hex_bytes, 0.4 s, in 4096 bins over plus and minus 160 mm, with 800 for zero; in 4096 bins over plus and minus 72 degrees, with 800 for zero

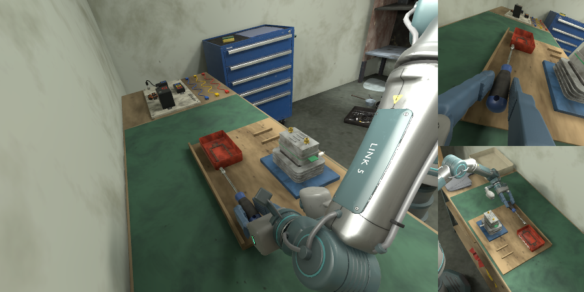R 17 425 341, -32 50 81, 93 -1 37, 32. Base. Camera 1317, -9 57 82, 99 16 0

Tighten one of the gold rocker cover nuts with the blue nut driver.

BB285E6027FD7997FFCE9800800800
